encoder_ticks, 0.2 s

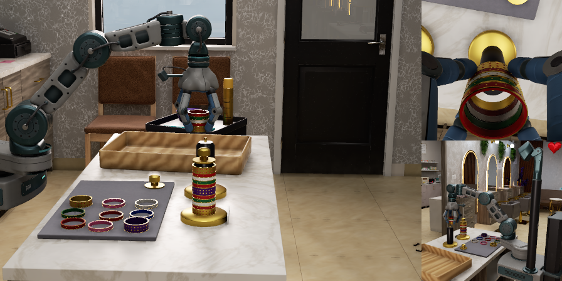R joints 24 -36 34 52 3 94 -50, 660 30 1095, -1 0 -100, 50 87 0, 54, tips 0 -36 157, 38 0 157, 0 37 157, -35 0 157. Torso joints 592. Base. Camera 983 -1840 1494, -15 96 -23, 99 15 0
2318,1636,2434,2642,2078,3120,1475,54,0,-36,157,38,0,157,0,37,157,-35,0,157,592,0,0,2048

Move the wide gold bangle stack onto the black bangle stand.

2283,1681,2479,2585,2060,3128,1483,39,0,-28,155,25,0,154,0,26,153,-23,0,153,592,0,0,2048
